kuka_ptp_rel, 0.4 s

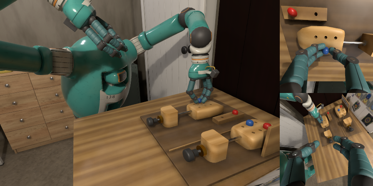R joints 118 102 -53 115 -48 70 -81, 449 -192 1130, 29 63 -72, 70 -65 -28, 36, tips 0 -27 146, 12 26 147, -12 26 146. L joints 138 53 -107 92 -67 70 -58, 552 96 890, 5 -2 -100, -47 -88 -1, 9, tips 0 14 145, 12 -10 146, -12 -14 147. Torso joints 370. Base. Camera 789 -464 1160, -66 65 -37, 72 69 -8

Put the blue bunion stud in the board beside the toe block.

R: GRIP(35.3)
L: PTP_REL {A1 0.16, A2 0.19, A3 0.04, A4 0.23, A5 0.03, A6 0.11, A7 0.07}
L: GRIP(17.6)
L: SET_thumb({thumb_x 0.0, thumb_y 7.6, thumb_z 1.1})
L: SET_index({index_x 0.0, index_y -6.4, index_z 0.6})
L: SET_middle({middle_x 0.0, middle_y -7.5, middle_z 0.7})
